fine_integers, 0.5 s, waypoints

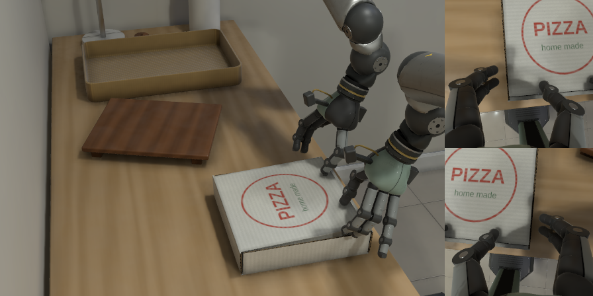R 427 -95 84, 44 8 -90, 15 -99 -2, 69, tips 0 -44 144, 23 43 146, 0 43 147, -23 102 129. L 428 98 86, 44 -8 -90, -15 -99 1, 70, tips 0 45 145, 23 -43 147, 0 -43 147, -23 -103 129. Base. Camera 840 849 791, -18 -81 -56, -97 22 -1
42698,-9458,8420,-30031,-2191,-7012,6891,0,-4410,14440,2303,4270,14646,0,4251,14668,-2303,10241,12910,42776,9766,8597,30079,-2246,7036,7004,0,4501,14524,2303,-4333,14697,0,-4273,14676,-2303,-10256,12911,0,0,0

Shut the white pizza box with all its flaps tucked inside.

42742,-9455,8271,-30033,-2193,-7024,7022,0,-4511,14540,2303,4241,14644,0,4292,14669,-2303,10267,12873,42890,9706,8435,30006,-2129,7046,6947,0,4419,14555,2303,-4304,14698,0,-4311,14675,-2303,-10241,12947,-39,3,-2
